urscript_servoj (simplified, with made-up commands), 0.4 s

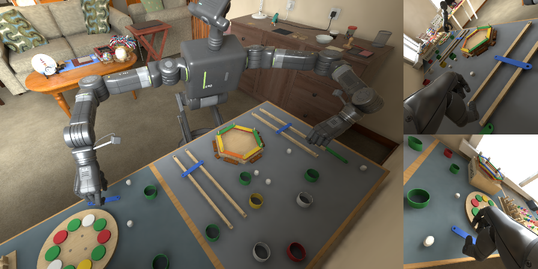R joints 81 88 -62 89 85 -56 8, 526 -564 33, 0 0 -100, 99 -11 0, 12, tips 17 27 106, 17 67 108, 7 43 74, -10 40 66, -21 39 59. L joints 111 52 -95 75 129 -79 -74, 573 263 46, 0 0 -100, 6 100 0, 13, tips 17 -27 106, 17 -67 108, 6 -43 74, -10 -40 66, -21 -39 60. Torso joints 118. Base. Camera 940 -333 637, -68 20 -70, 31 95 -3
right: servoj([1.4131, 1.5432, -1.0902, 1.5539, 1.4775, -0.9728, 0.1383])
right: rq_move(222)
right: set_thumb([0.017, 0.027, 0.106])
right: set_index([0.017, 0.067, 0.108])
right: set_middle([0.007, 0.043, 0.074])
right: set_ring([-0.010, 0.040, 0.066])
right: set_little([-0.021, 0.039, 0.059])
left: servoj([1.9444, 0.8993, -1.6563, 1.3012, 2.2528, -1.3719, -1.2897])
left: rq_move(220)
left: set_thumb([0.017, -0.027, 0.106])
left: set_index([0.017, -0.067, 0.108])
left: set_middle([0.006, -0.043, 0.074])
left: set_ring([-0.010, -0.040, 0.066])
left: set_little([-0.021, -0.039, 0.060])
set_torso([0.118])
set_base([0.000, 0.000, 0.0000])

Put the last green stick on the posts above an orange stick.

right: rq_move(221)
right: set_little([-0.022, 0.040, 0.059])
left: servoj([1.9150, 0.8901, -1.6554, 1.0634, 2.2426, -1.3468, -1.2867])
left: rq_move(221)
left: set_thumb([0.017, -0.027, 0.107])
left: set_middle([0.006, -0.044, 0.074])
